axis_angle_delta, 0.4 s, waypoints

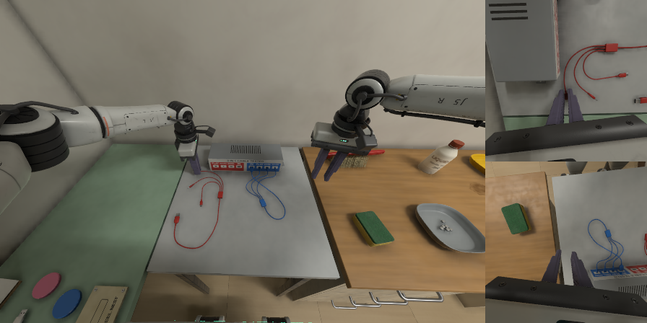R 473 -236 139, 0 0 -100, 26 97 0, 25. L 590 194 21, 0 0 -100, -99 -10 0, 9. Base. Head 1 46. Camera 151 1 526, 70 1 -72, 1 -100 0

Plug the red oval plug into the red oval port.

right position: 0.0 0.0 0.0; gripper: 2.5
left position: -2.6 -4.3 2.3; rotation: 0.00 -0.01 -1.00 31.5; gripper: 0.0
base: 0.0 0.0 0.0
head: 0.1 -0.4
